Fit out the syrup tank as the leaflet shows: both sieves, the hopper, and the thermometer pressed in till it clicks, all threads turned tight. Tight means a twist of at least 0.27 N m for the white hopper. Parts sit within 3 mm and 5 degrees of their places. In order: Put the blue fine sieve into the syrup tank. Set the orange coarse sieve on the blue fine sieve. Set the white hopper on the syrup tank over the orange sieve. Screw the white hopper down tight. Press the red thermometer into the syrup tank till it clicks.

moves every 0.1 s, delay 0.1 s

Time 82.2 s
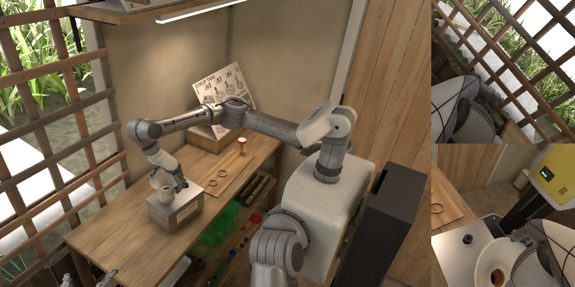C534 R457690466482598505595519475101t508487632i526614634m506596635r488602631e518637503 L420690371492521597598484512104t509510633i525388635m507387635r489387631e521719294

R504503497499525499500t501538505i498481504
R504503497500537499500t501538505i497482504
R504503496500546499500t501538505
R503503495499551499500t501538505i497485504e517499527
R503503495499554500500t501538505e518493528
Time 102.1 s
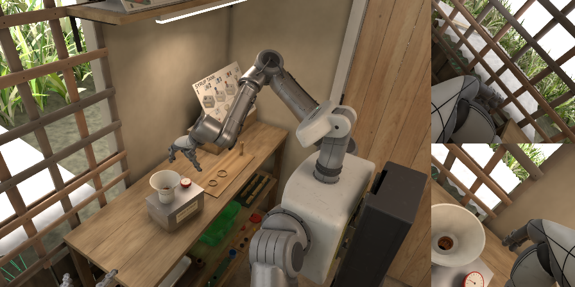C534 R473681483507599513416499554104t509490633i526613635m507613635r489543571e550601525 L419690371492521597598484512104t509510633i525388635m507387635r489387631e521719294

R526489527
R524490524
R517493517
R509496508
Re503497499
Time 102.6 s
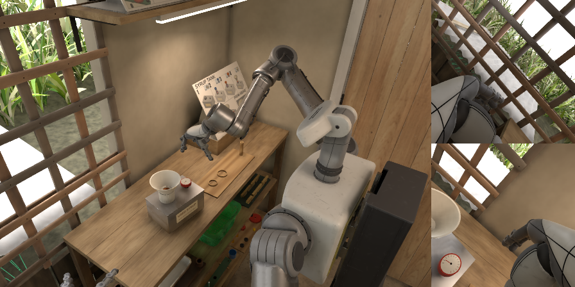C534 R484677494506599512416498554104t509490633i526613635m507613635r489543571e564600534 L420689371492521597598484512104t509510633i525388635m507387635r489387631e521719294

R501499500
hold
hold
hold
hold
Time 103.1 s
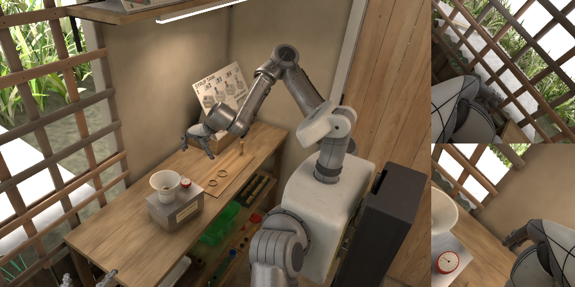C534 R485677495507599513416499554104t509490633i526613635m507613635r489543571e565599534 L419690371492521597598484512104t509510633i525388635m507387635r489387631e521719294

hold
hold
hold
hold
hold
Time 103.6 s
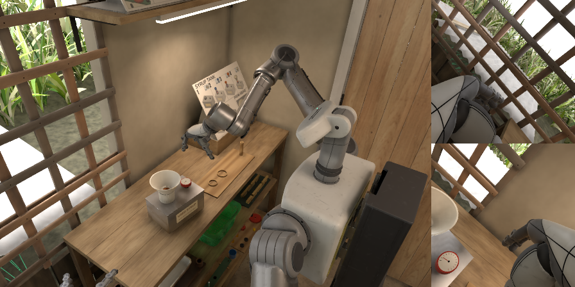C534 R485677495507599513416499554104t509490633i526613635m507613635r489543571e565599534 L419690371492521597598484512104t509510633i525388635m507387635r489387631e521719294

hold
hold
hold
hold
hold
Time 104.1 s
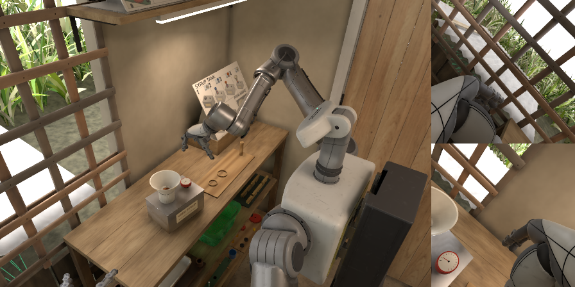C534 R485677495507599513416499554104t509490633i526613635m507613635r489543571e565599534 L419690371492521597598484512104t509510633i525388635m507387635r489387631e521719294

done
